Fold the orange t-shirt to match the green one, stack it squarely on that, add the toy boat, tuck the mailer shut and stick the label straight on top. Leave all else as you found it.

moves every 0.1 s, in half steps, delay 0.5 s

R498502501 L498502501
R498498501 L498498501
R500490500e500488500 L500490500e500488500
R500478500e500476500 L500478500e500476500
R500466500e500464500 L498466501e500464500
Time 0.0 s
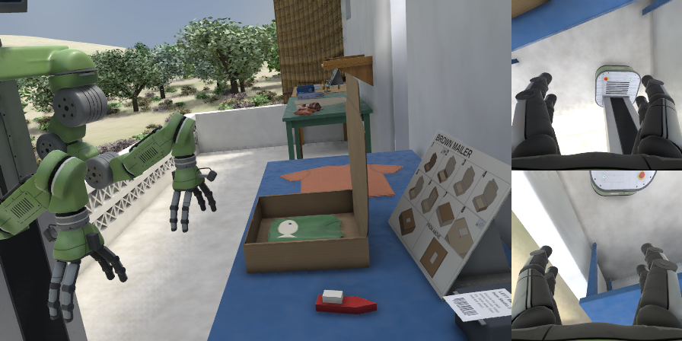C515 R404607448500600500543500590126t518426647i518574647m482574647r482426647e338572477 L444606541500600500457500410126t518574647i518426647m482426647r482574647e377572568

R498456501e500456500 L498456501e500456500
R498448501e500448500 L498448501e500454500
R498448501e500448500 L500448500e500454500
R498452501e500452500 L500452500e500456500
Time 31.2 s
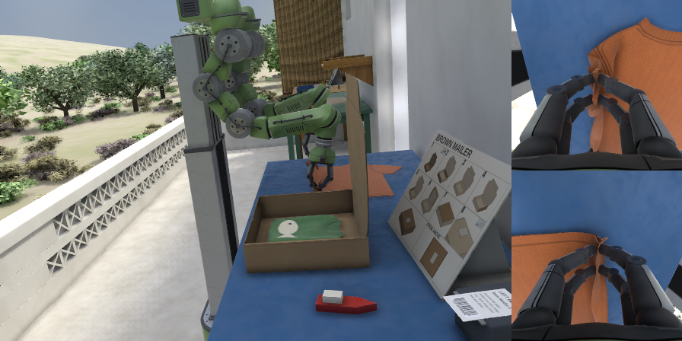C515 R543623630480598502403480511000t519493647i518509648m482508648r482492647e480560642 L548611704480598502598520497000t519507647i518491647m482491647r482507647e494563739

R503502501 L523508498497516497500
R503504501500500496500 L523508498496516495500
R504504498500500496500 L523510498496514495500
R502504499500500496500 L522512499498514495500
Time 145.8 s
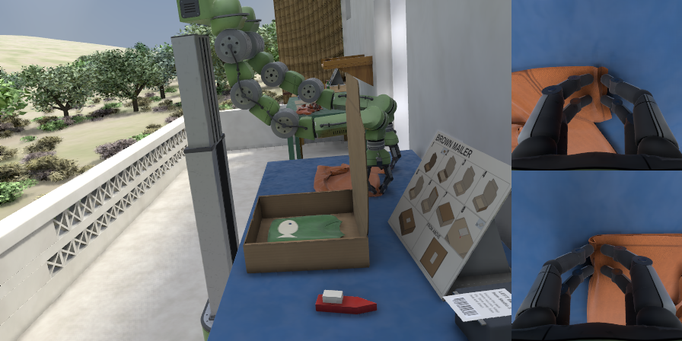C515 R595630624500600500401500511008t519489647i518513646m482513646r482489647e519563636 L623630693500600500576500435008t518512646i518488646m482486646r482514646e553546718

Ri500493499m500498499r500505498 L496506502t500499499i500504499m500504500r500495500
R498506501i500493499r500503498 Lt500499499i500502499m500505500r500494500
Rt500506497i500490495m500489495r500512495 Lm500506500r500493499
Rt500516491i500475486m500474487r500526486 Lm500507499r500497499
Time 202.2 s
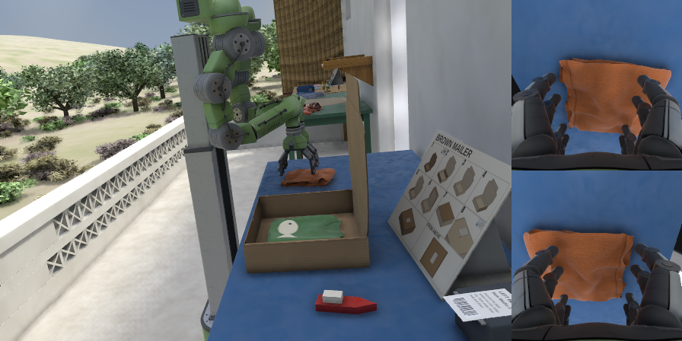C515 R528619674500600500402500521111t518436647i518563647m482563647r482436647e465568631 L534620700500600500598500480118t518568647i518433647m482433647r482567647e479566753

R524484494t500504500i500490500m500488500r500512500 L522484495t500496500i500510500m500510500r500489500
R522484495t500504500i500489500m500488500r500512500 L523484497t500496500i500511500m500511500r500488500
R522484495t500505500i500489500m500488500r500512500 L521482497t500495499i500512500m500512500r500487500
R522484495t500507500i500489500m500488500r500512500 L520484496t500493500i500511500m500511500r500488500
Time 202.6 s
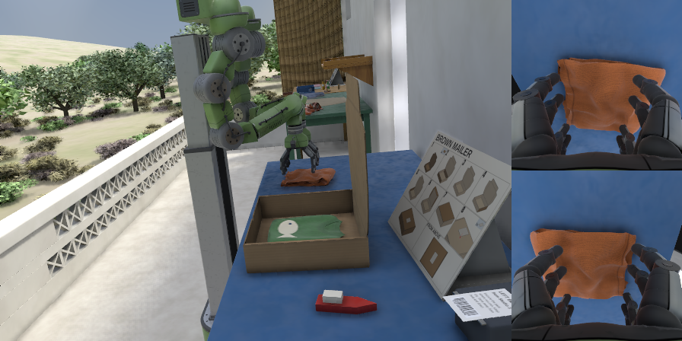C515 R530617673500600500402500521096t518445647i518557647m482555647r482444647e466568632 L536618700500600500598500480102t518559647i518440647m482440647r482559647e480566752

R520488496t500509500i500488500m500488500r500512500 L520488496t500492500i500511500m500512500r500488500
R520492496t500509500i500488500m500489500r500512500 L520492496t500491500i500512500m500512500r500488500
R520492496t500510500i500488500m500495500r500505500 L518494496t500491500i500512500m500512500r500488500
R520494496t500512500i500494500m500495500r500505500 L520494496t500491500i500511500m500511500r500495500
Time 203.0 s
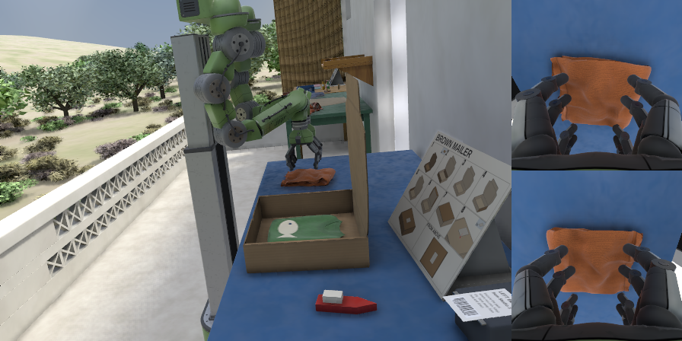C515 R535613672500600500402500521078t518451647i518545647m482542647r482458647e469567635 L541614699500600500598500480084t518552647i518452647m482452647r482546647e483566748

R518494496t500512500i500495500 L520492496t500488500i500506500m500506500r500495500
R518494496t500507498i500488497m500488497r500513497 L520492496t500488500i500504500m500504500
R520492496t500502500i500498500m500499500r500501500 L518494496t500497499i500507498m500506498r500493498
R520492496t500502500i500501500 L518494496t500489497i500519494m500519494r500481494
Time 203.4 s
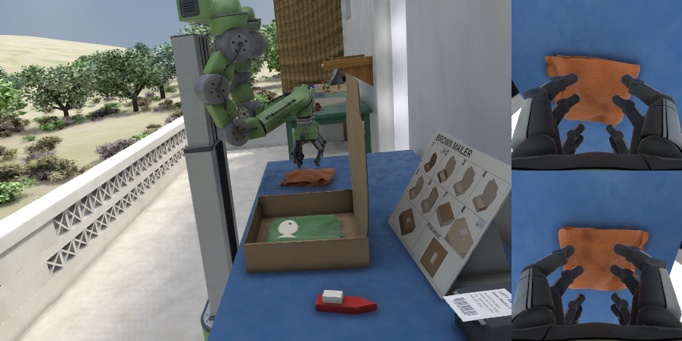C515 R540611671500600500402500521054t518461647i518531647m482528647r482472647e473566637 L545611698500600500598500480060t518542647i518466647m482466647r482532647e486565745

R518494496 L518492496t500499500i500501500m500501500r500499500
R518494496 L520492496t500491498i500508498m500508498r500492498
R520494496 L520494496t500501501i500490503m500490503r500510503
R520492496 L519494498t500501501
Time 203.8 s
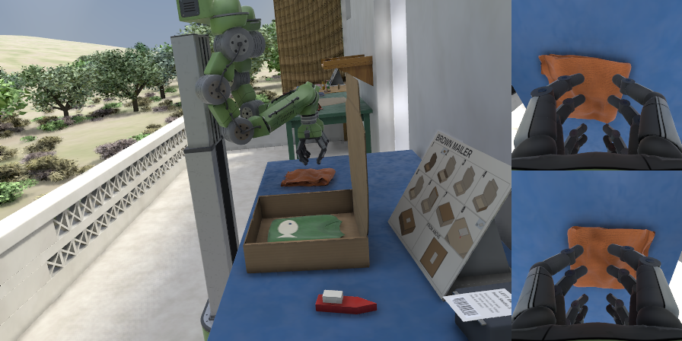C515 R544609670500600500402500521032t518474646i518521646m482521646r482479646e476566639 L550609697500600500598500480038t518528647i518474647m482474647r482526647e489565742

R519492498 L519494498
R516494497 L518494496
R510498498 L510496498
hold
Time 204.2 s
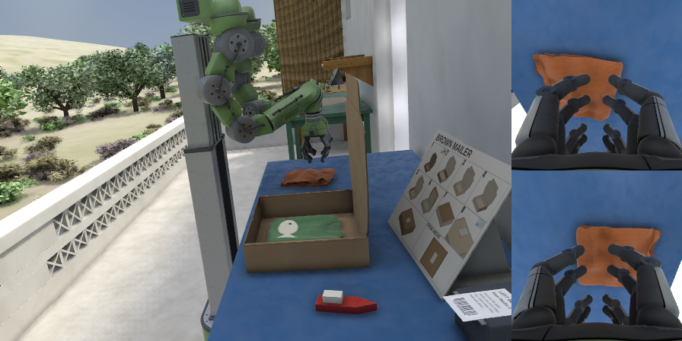C515 R548607669500600500402500521033t518475647i518524647m482524647r482475647e479565641 L554607696500600500598500480023t518522645i518484645m482484645r482517644e493564740

hold
hold
hold
R507518497501502506500 L511518495501504506500
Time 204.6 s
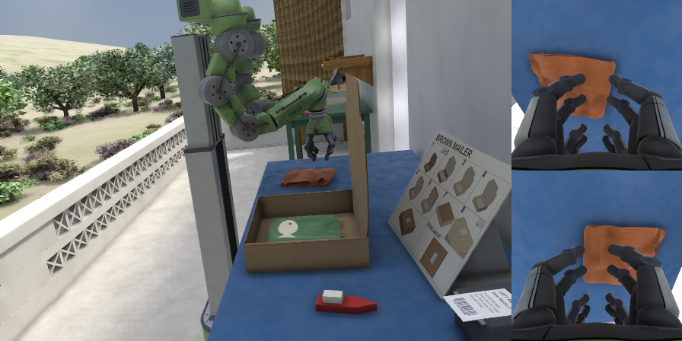C515 R552605669500600500402500521033t518475647i518525647m482524647r482475647e483564642 L558605696500600500598500480033t518525647i518476647m482476647r482525646e496564737

R515536494503506512500 L520536491503506512500
R518544492505508515500 L526544490503508516500
R518542492505508515500 L526542490503508516500
R516542493503508516500 L525540491504508514500
R515540494504508514500 L520538491503508512500
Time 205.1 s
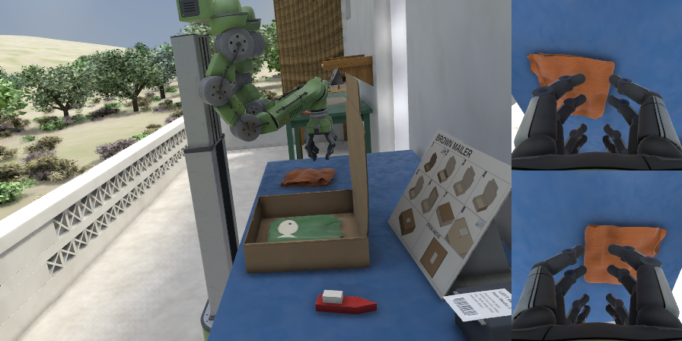C515 R552605669499600500402499521033t518475647i518525647m482524647r482475647e483564642 L558606696500600500598500479033t518525647i518475647m482475647r482525646e496563737

R507532497 L511532495501504508500
R502524499 L504526498
R498522501 L498522501
R497520499 L497518499
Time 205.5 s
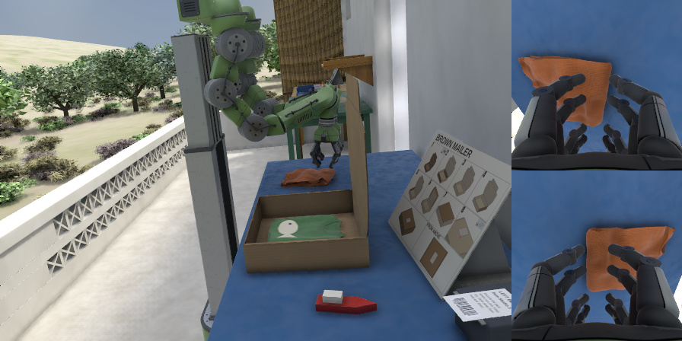C515 R556614667488599503404487526033t518475647i518525647m482524647r482475647e489565644 L563614693488599503596512474033t518525647i518475647m482475647r482525646e505564732

R497512499 L497512499
hold
hold
hold
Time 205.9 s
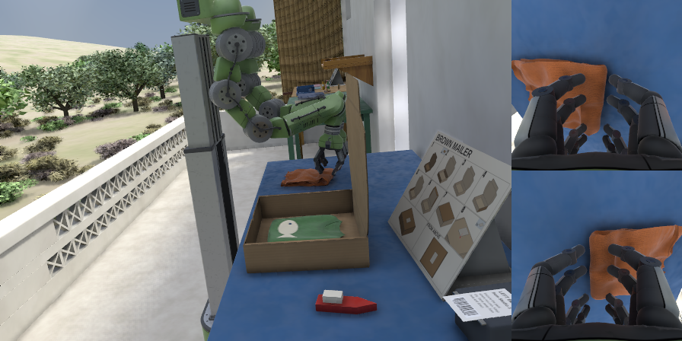C515 R557620666483598505406483528033t518475647i518525647m482524647r482475647e493567645 L565621693483598505594518472033t518525647i518475647m482475647r482525646e510564729

hold
hold
hold
L498502501
hold
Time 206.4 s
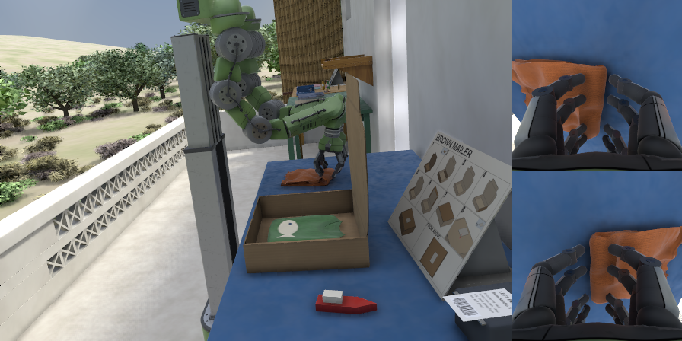C515 R557622666484599505406483528033t518475647i518525647m482524647r482475647e493568645 L565623692483598505594517472033t518525647i518475647m482475647r482525646e510565729

hold
R498508501 L498506501
R498514501 L498512501
R500522500 L498520501
R500526500 L500526500
R498524501 L500524500
R498518501 L498516501
L498508501
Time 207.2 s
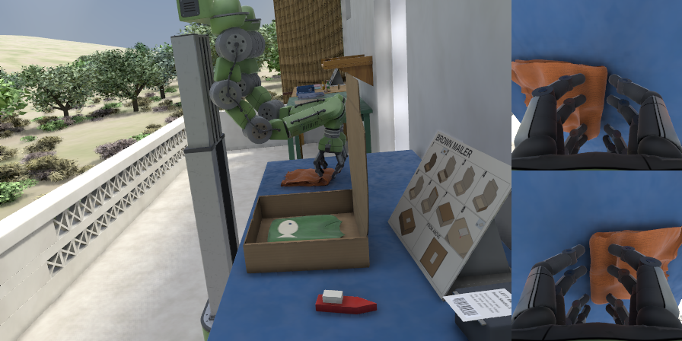C515 R557623666484599505406483528033t518475647i518525647m482524647r482475647e493568645 L565623693483598505594517472033t518525647i518475647m482475647r482525646e510565729

R497504499m500501500 L498504501
hold
hold
R498506501498500496500 L498504501500500496500
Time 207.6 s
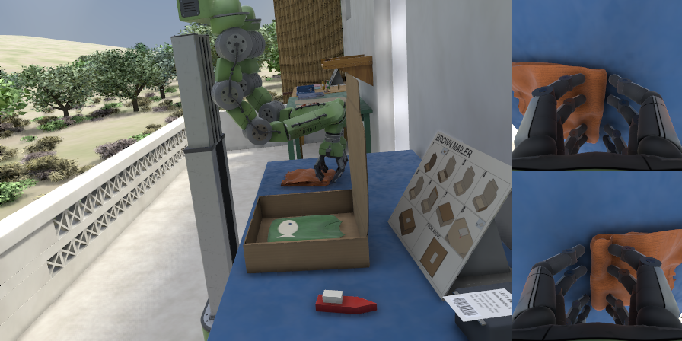C515 R557628666483598505406483528033t518475647i518525647m482524647r482475647e493569645 L565628693483598505594518472033t518525647i518475647m482475647r482525646e510567729

R498508501498500495500i500501500 L498508501499500492500
R498506501498500495500
hold
hold
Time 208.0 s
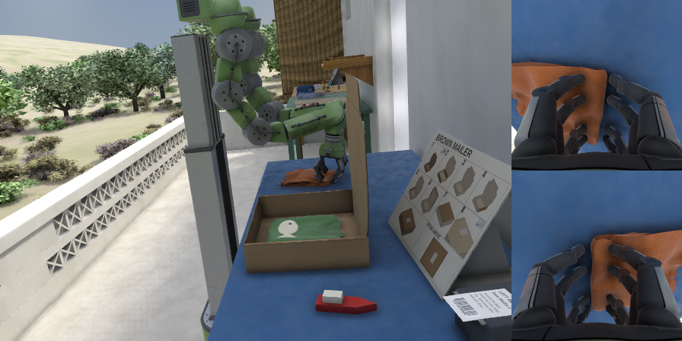C515 R557628666484599505406483528033t518475647i518525647m482525647r482475647e493569645 L565628693483598505594517472033t518525647i518475647m482475647r482525646e510567729

hold
R496504502501500502500t500505500i500496500m500496500r500505500 L496504502501500502500t500496500i500504500m500504500r500496500
R495504502502500504500i500495500m500495500 L495502502502500504500t500495500i500505500m500505500
R494502501502500504500t500505500i500495500m500495500r500505500 L494502501500500504500t500495500i500505500m500505500r500495500
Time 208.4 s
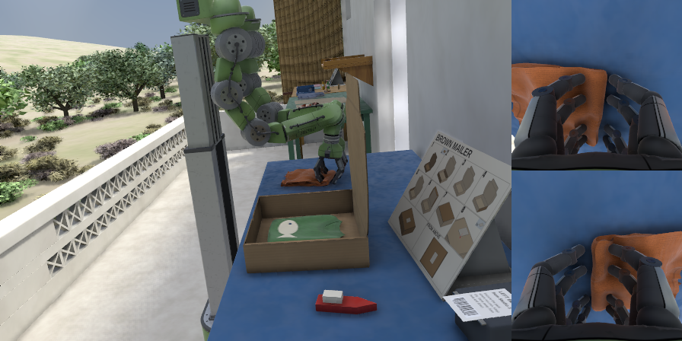C515 R557629666487599504405486529034t518475647i518525647m482525647r482475647e491570644 L565629693487599504595514472033t518525647i518475647m482475647r482525646e508568730

R494502501501500506500t500505500i500495500m500495500r500505500 L494504501500500504500t500495500i500505500m500505500r500495500
R495504502501500506500t500505500i500495500m500496500r500505500 L495504502502500505500t500495500i500505500m500505500r500495500
R496502502502500505500t500505500i500495500m500496500r500505500 L495502502502500505500t500495500i500505500m500505500r500495500e509502496
R494502501502500505500t500505500i500495500m500496500r500505500 L494502501501500508500t500495500i500505500m500505500r500495500e509502496
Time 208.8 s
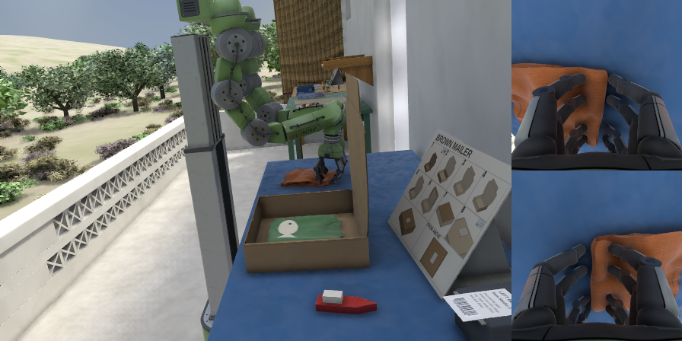C515 R557629667486599504405485528030t518478647i518524647m482524646r482477647e491570644 L565629693486599504595515472030t518523647i518477647m482477647r482523646e508568730

R494502501501500508500t500505500i500495500m500496500r500505500 L494504501501500508500t500495500i500505500m500505500r500495500e511500495
R495502502501500508500t500506500i500495500m500496501r500505500 L495504502503500507500t500495500i500505500m500505500r500495500
R495504502501500508500t500506500i500494500m500496501r500506500 L493502503503500507500t500494500i500506500m500506500r500494500
R494504501502500505500t500507499i500494499m500495500r500506499 L494502501501500506500t500494500i500506500m500506500r500494500
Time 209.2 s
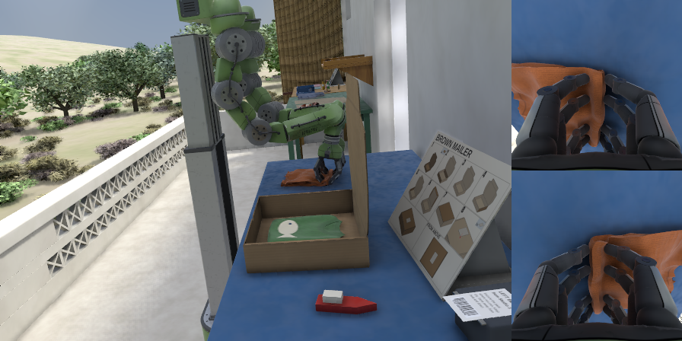C515 R555629667481598505406481528018t518484647i518518647m482518646r482483647e493569645 L564629693482598506594519472019t518517647i518482647m482482647r482518647e509567730

R494502501502500504500t500507499i500493499m500494499r500507499 L496502502500500504500t500493499i500507499m500507499r500493499
Rt500507499i500493499m500493499r500507499 Lt500497499i500509499m500508499r500492499
Rt500502499i500497499r500507499 L496504502i500505498m500508499r500492499
R498504501m500493499r500508499 Lt500492497i500512495m500510496r500490496
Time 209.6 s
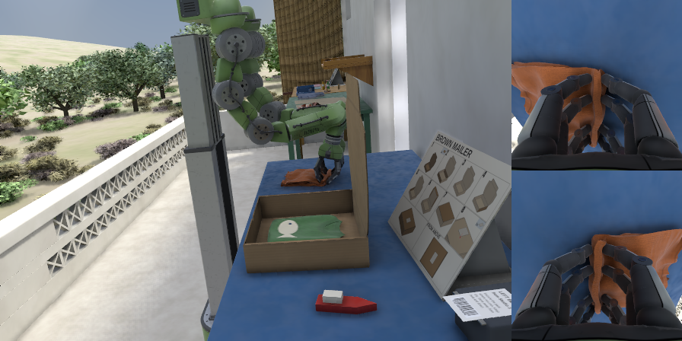C515 R555629667476597507407475528010t518489647i518514647m482515647r482487647e494569645 L562629693477597507593525472011t518513647i518485647m482486647r482514647e511567729

Rt500510496i500487495m500490496r500511495 Lt500480491i500526486m500525486r500475486
Rt500521490i500473487m500475487r500526486 Lt500471484i500538476m500537475r500463475
Rt500529483i500461476m500463476r500537474 Lt500470481i500542471m500540471r500460472
Rt500530480i500458472m500460472r500539471 Lt500472482i500541472m500540472r500462473
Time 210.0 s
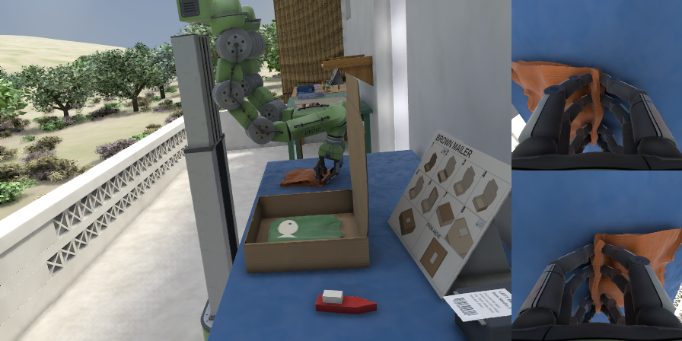C515 R554629667474596508408472528005t518492648i518513648m482512648r482490648e495568645 L562629694474596507592527472008t518511648i518487649m482488648r482512648e512566728

Rt500530481m500461473r500538472 Lr500462474
hold
hold
hold
hold
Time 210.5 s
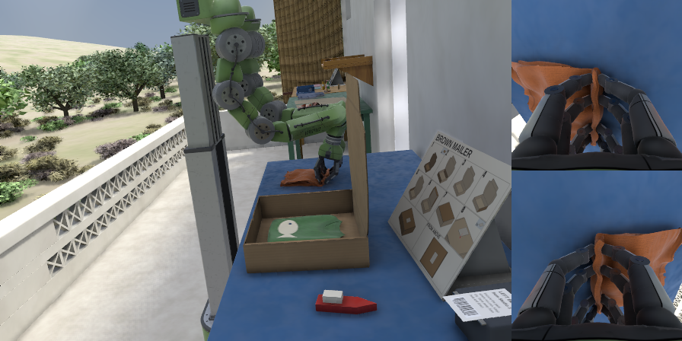C515 R554629667474596508408472528003t518494647i518512647m482511647r482493647e495568645 L562629694474596507592527472002t518507647i518488647m482490647r482509646e512566728

L500502500
R498496501 L500498500
R498490501499500498500 L498492501501500497500
R498486501 L498486501
R498482501498500496500 L497482499498500496500
R496468500497500493500 L494470501497500493500
R490456502497498488500 L488456503497498488500
R488448503496498486500 L486448504496498486500
R488448503496498486500 L486448504496498486500
